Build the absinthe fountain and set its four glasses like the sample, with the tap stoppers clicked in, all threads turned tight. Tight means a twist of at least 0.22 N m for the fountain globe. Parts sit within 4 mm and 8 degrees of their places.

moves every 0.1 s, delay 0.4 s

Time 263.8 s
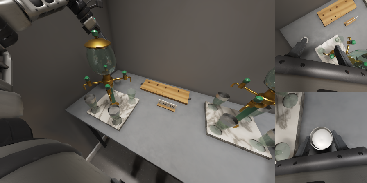C543 R677628282514576563598500478058e626548203 L462543388548586516531500405080e413512312 E525543

R491453494494497502500
R485450490492496502500
R477452487492495501500
R468456484491494501500
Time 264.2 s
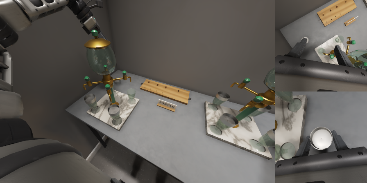C543 R676620281514577562598500479058e627544201 L462543388548587516531500405080e413512312 E525543

R460462484491493501500
R453469486491492501500
R448477490492492501500
R444483495494492501500
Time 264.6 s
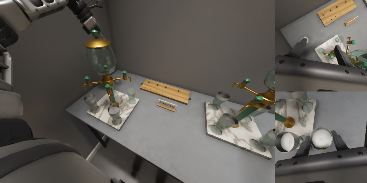C543 R669600277509584554599500485058e626536191 L462543388548586516531500405080e413512312 E525543

R442489501496492501500
R441493506497492501500
R442497511498492501500
R443500516499492501500
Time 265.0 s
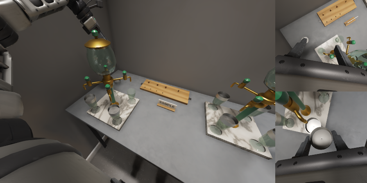C543 R649587272503590544600499495058e623535180 L462543388548586516531500405080e413512312 E525543

R444502521500492501500
R446503524501493501500e507490529
R448504526502493501500e507489534
R449504528503493501500e505488540
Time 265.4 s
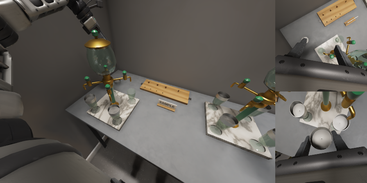C543 R624585275498591541600499506058e623535180 L462543388548587516531500405080e413512312 E525543

R449506529503493501500
R451505531503493501500
R451505532504494501500
R452505533504494501500
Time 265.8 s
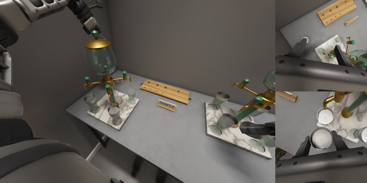C543 R601586286493591542599500517058e626532192 L462544388548586516531500405080e413512312 E525543

R452504534504493501500e489495552
R453504534504493501500e485496551
R453503533504494501500e482501549
R452503533504494502500e479504547
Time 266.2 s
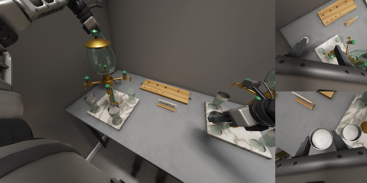C543 R580589300488588545597500526058e626528213 L462543388548587516531500405080e413512312 E525543

R452503533504493502500e475504545
R451503533504493502500e471505543
R451502532504493502500e470506539
R451501530504493502500e468507536
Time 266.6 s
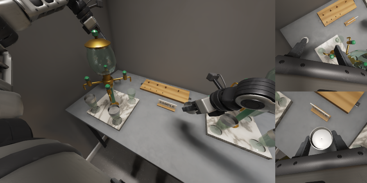C543 R560591314482586548594500535058e620527235 L462543388548586516531500405080e413513312 E525543

R450501529503493501500e465506534
R449501528503493501500e462508532
R449501528503493501500e461509528
R450502528503493502500e459508525
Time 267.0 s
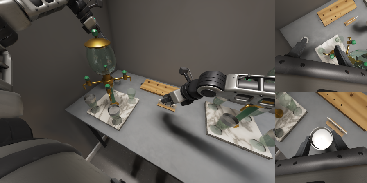C543 R539591328474583550589500545058e609529254 L462543388548587516531500405080e413512312 E525543

R450503528503493502500
R451503529503493502500
R455504528503493502500
R464504526502495501500
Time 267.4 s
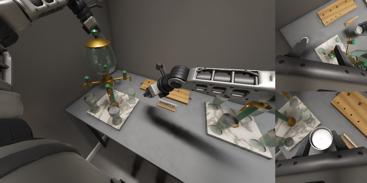C543 R516592341468580550584500554058e592532268 L462543388548587516531500405080e413512312 E525543

R477503518502497501500
R491501509
hold
hold
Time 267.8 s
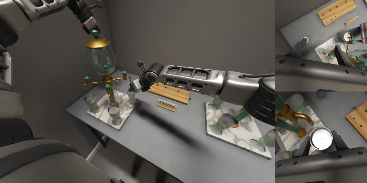C543 R496594353460577549578500562058e573538277 L462544388548587516531500405080e413512312 E525543

hold
hold
R500502500
R500504500
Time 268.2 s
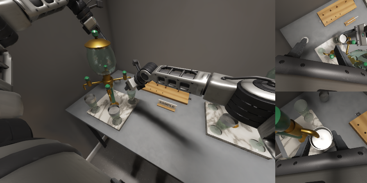C543 R492595356459576550577500564058e565541279 L462543388548587516531500405080e413512312 E525543

R500510500
R500515500
R500515500
R500511500
R500505500
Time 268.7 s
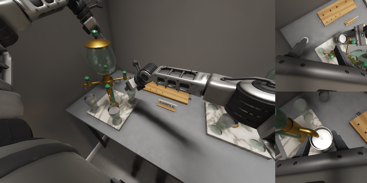C543 R492596356459576550577500564058e565542279 L462543388548586516531500405080e413512312 E525543

hold
hold
R500501500500500500514
hold
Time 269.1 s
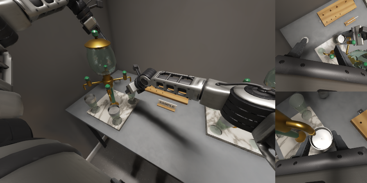C543 R492601356459576550577500564058e564545278 L462543388548586516531500405080e413512312 E525543

hold
hold
R504492495e508490500
R511480487e520480499
R518469480
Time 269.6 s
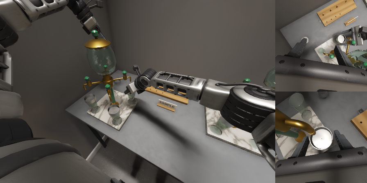C543 R492602356459576550577500564072e564546278 L462543388548586516531500405080e413512312 E525543

R520463476
R519464477
R517468480
R512478486
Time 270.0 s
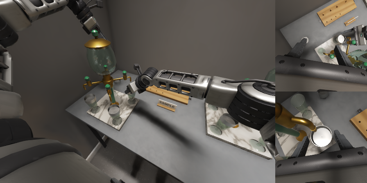C543 R494598354459576550577500564072e569542278 L462544388548586516531500405080e413512312 E525543

R505490494
hold
R500500501
hold
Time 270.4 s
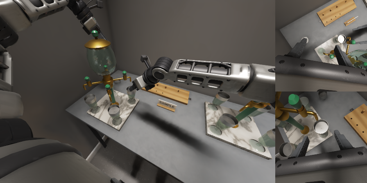C543 R502583344459576550577499564072e582532274 L462544388548586516531500405080e413513312 E525543

B504500499
R500500500 B517500495
B532500491
B542500488
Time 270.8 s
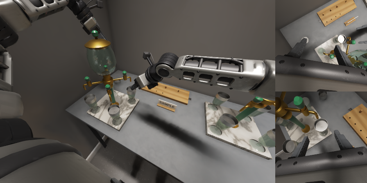C543 R503581342459576550577500564072e584530273 L462544388548586516531500405080e413513312 E525543

B541499488
B530499491
hold
hold
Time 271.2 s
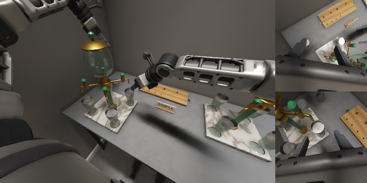C543 R503580343459576550577499564072e584531274 L462543388548586516531500405080e414513313 E525543

hold
hold
hold
hold
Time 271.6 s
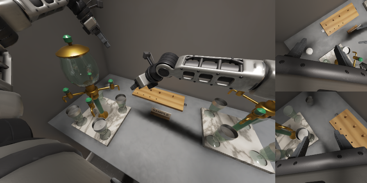C543 R503581342459576550577500564072e583530272 L462544387547587515531500405080e413512312 E525543

hold
L494518501500496499500
L489537503501493498500
L484549504501490497500
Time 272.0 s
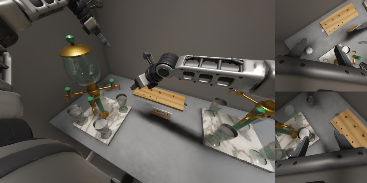C543 R503581342459576550577500564072e584530273 L462544388548587516531500405080e413512312 E525543

L483551504502489496500
L482553504502489496500e481519488
L482554505502489497500
L482554505502489497500
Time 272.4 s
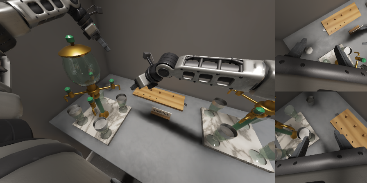C543 R503581342459576550577500564072e584530273 L460551388548586519536500407080e409516311 E525543

L481554505502489497500
L482553504502489497500
L483553503502489497500
L483554501503489498500
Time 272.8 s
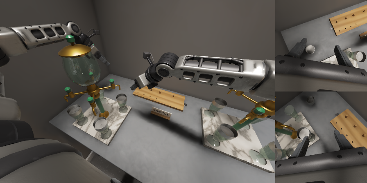C543 R503581342459576550577500564072e584530273 L453574390549583529551500414080e401525307 E525543

L484553499503488498500
L487546497502489498500
L491536496502492498500
L495520498501495499500
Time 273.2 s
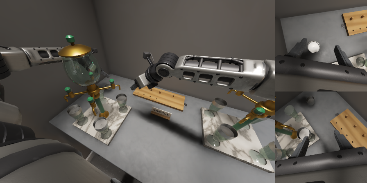C543 R503581342459576550577500564072e584530273 L445597392547579539564499423080e399533305 E525543

L498507499
hold
hold
L507512509
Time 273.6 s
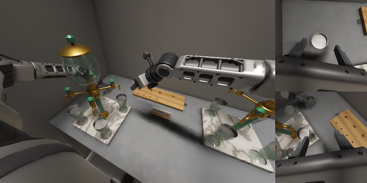C543 R503581342459576550577500564072e584530273 L440617391543577548575500434080e398539305 E525543

L513523516501501500500
L514525516
L509518511
L505509506
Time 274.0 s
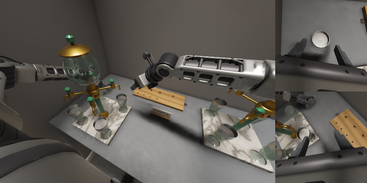C543 R503581342459576550577500564072e584530273 L439619391542576549576500435080e398539305 E525543

hold
hold
hold
hold
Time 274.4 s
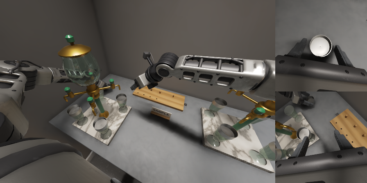C543 R503581342459576550577500564072e584530273 L444628397542576549576500435080e406546311 E525543

L500500500500500500473
hold
hold
hold
L500498500
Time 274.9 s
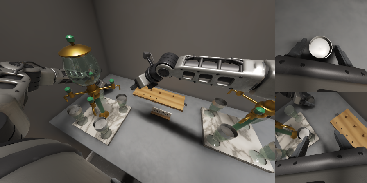C543 R503581342459576550577500564072e584530273 L445628397542576549576500435080e407547312 E525543

L500490500
L500482500500501500500
L502477498499507501500
L505477497499514501500
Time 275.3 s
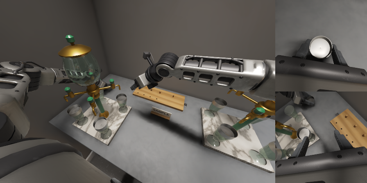C543 R503581342459576550577500564072e584530273 L445628397542576549576500435058e407547312 E525543

L508478496499518501500
L510479493499519500500
L512479491500520500500
L511480490500520501500
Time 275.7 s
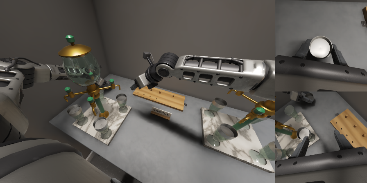C543 R503581342459576550577500564072e584530273 L445621397545577546571500430058e405543311 E525543

L511481488499520501500
L511482487499520501500
L510483486500520501500
L508484484500520501500
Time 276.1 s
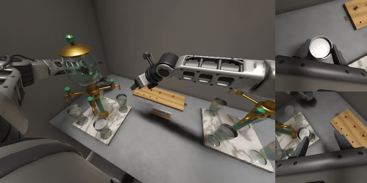C543 R503581342459576550577500564072e584530273 L449612394555577531548500412058e405542311 E525543

L505485483500520501500
L502486483500520501500
L499488483499519501500
L496489483499519501500
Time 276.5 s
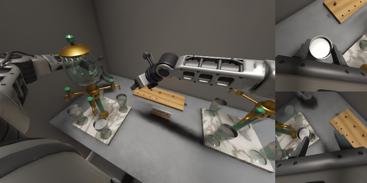C543 R503581342459576550577500564072e584530273 L453604388560579513520501402058e407541312 E525543

L493491482500520500500e503495502
L491492482500520500500e504495504
L489494482500520500500e504497504
L487495482500520500500
